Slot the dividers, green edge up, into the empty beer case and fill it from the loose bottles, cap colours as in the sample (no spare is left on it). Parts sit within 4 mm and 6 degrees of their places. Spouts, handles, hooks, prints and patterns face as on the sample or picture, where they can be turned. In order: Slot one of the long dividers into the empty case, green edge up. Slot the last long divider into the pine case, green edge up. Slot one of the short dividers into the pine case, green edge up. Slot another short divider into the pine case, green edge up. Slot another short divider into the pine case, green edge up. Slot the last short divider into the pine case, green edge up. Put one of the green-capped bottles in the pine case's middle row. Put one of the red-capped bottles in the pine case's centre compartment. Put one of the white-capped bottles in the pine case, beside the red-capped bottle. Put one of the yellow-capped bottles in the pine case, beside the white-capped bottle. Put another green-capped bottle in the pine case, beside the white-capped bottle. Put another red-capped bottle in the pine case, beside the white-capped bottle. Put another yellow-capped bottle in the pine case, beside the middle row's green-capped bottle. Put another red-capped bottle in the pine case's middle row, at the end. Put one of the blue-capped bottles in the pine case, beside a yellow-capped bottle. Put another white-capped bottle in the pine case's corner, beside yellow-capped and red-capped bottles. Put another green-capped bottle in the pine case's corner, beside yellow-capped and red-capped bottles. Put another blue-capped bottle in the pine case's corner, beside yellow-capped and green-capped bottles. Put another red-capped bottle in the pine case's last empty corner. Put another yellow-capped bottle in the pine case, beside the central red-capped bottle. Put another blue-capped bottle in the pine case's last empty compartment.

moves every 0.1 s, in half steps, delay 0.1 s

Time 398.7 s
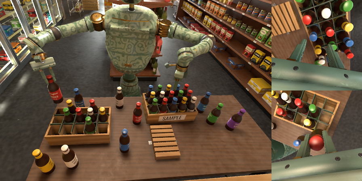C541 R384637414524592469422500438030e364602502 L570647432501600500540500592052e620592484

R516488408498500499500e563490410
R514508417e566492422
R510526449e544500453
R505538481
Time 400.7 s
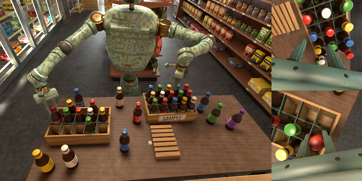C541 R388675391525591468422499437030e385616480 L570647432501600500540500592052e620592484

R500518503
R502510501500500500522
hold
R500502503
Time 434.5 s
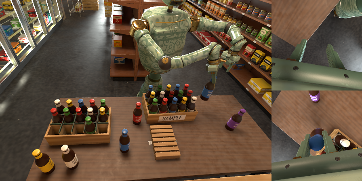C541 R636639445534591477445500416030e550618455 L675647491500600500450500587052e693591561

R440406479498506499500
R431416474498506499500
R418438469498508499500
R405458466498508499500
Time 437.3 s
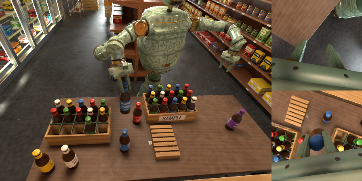C541 R487626389525591468419501441030e447612464 L675647491500600500450500587052e693591561

R400514465499508502500
R402518466502508501500
R409530470500508500500e513516493
R421544474500506500500
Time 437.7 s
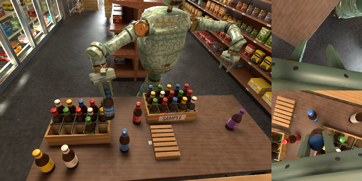C541 R468630382523591467417501445030e447613464 L675647491500600500450500587052e693591561

R451552485502506501500
R482548494
R499530502
R503508502501502498500
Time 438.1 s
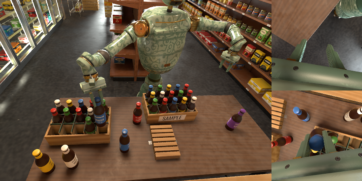C541 R458641379521591466415500447030e450618464 L675647491500600500450500587052e693591561

R503496502
hold
R500498503
R500518503
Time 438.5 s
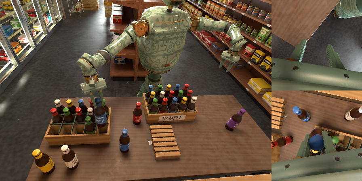C541 R459642379522591466415501448030e450619464 L675647491500600500450500587052e693591561

R502542504502500501500
R502562504
R500574503502502501500
R500580503503502502500e524540509
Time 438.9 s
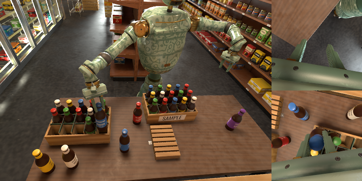C541 R459655379521592466414500448030e453626467 L675647491500600500450500587052e693591561

R499582504
R500584503
R500578503
R500558503
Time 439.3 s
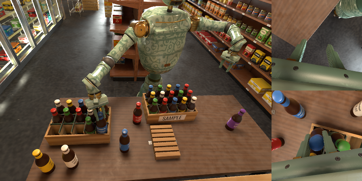C541 R459674379520592467414500448030e458634469 L675647491500600500450500587052e693591561

R500536503
R500518503
R502510501500500500522
hold
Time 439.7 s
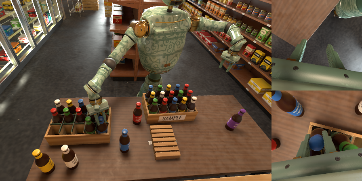C541 R459680379520592467414500449030e459635469 L675647491500600500450500587052e693591561

R500502503
hold
hold
hold
R499482502
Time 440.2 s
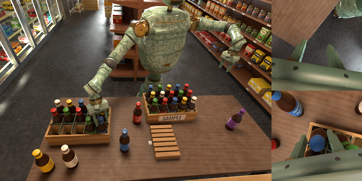C541 R459680379520592467414500448052e459635469 L675647491500600500450500587052e693591561

R499462502
R500444500
R500434500
R500440500
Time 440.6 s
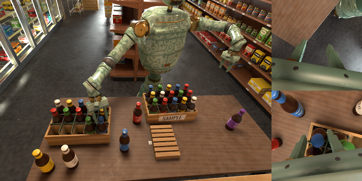C541 R459673379520592467414500449052e457633469 L675647491500600500450500587052e693591561

R502458501
R500478500
hold
hold
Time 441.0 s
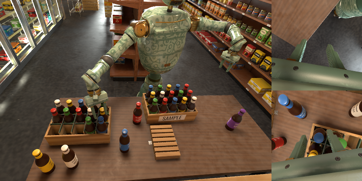C541 R459664379520592467414500449052e455629468 L675647491500600500450500587052e693591561

hold
hold
B500497500
B499493500
B497488500
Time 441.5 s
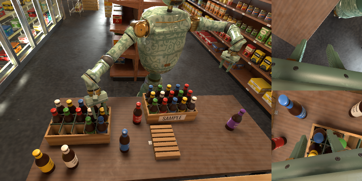C541 R459663379520592467414500449052e454629467 L675647491500600500450500587052e691591560

B496483500
B496478500
B495474500
B494470500
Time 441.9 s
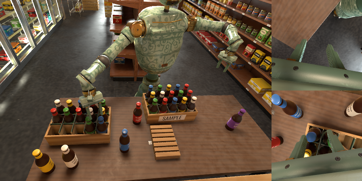C541 R452664378520592467414500449052e447629466 L668647489500600500450500587052e685590559

B494466500
B493462500
B492459500
B492456500
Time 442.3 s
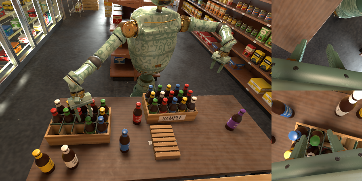C541 R437664374520592467414500449052e433629462 L654647485500600500450500587052e671591555

B491454500
B491453500
B491452500
B491452500
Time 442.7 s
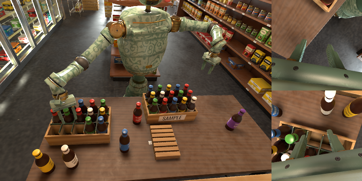C541 R417664369520592467414500449052e413629457 L634647480500600500450500587052e651591550

B490452500
B491452500
B491453500
B491455500
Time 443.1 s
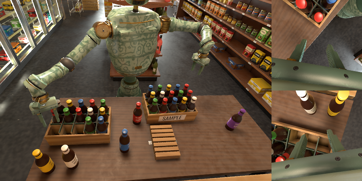C541 R396664364520592467414500449052e392629452 L613647475500600500450500587052e630591545

B492457500
B493459500
B493462500
B493466500
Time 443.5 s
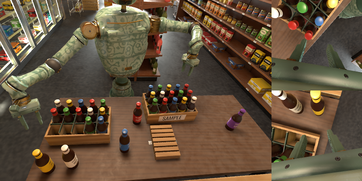C541 R377664359520592467414500449052e374629447 L594647470500600500450500587052e611590540

B494470500
B495474500
B496478500
B497483500
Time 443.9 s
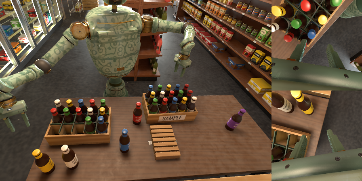C541 R364664355520592467414500449052e360629444 L580647467500600500450500587052e598590537

B498488500
B498493500
hold
hold
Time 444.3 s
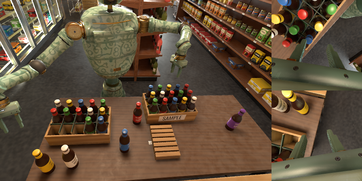C541 R358664354520592467414500449052e354629442 L574647465500600500450500587052e592590536

hold
hold
hold
hold
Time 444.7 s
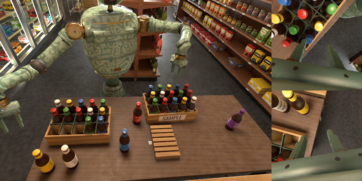C541 R358664354520592467414500449052e354629442 L575647466500600500450500587052e592591536

hold
R525500510502500501500
R552502521503500502500
R577504532505500504500
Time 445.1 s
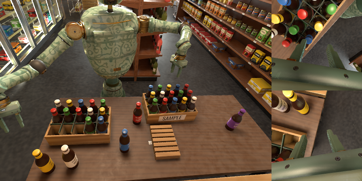C541 R362664355519593468414500449052e354631444 L575647466500600500450500587052e592591536

R592504539506500502500
R599502539506500502500e509518507
R599502539508500503500e514516501
R600504541508498503500e515510494
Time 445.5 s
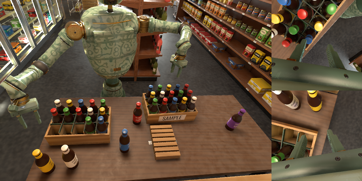C541 R379664362517594470414500449052e355634446 L575647466500600500450500587052e592591536

R600504541508498503500e516508490
R600502541506500502500e521506483
R602502539507500501500e527506478
R600502538509500502500e535508474
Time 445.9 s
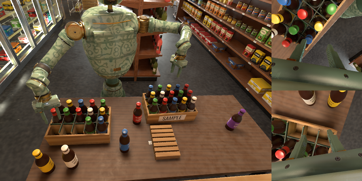C541 R401665371514596475414499449052e359636444 L575647466500600500450500587052e592591536

R599504539508500503500e541508471
R600502541506498502500e546508470
R600502541506498502500e552508470
R599502539508500503500e559506467
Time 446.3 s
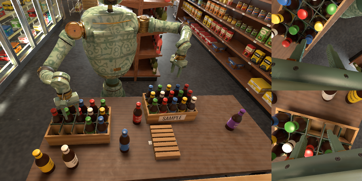C541 R423666380512597480414500448052e367638438 L575647466500600500450500587052e592591536

R599502539508500503500e563504468
R599502539506500502500e567504469
R599502539506500502500e572502473
R600504541508500503500e577500474
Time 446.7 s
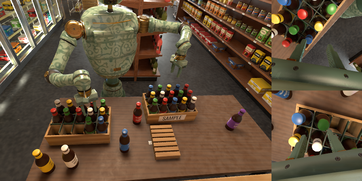C541 R445666389509598484414500448052e381639431 L575647466500600500450500587052e592590536

R599502539508500503500e581498477
R598502541506500502500e577488476
R599502539506500502500e576478478
R599502539506500502500e584482487
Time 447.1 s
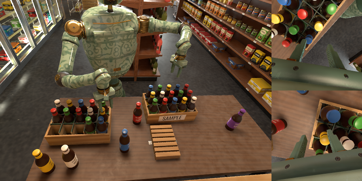C541 R467667398506599489414499448052e399637425 L575647466500600500450500587052e592591536

R598502541506500502500e591490498
R598502541506500502500e593492507
R600502541506498502500e596488514
R600502541506498502500e598486521
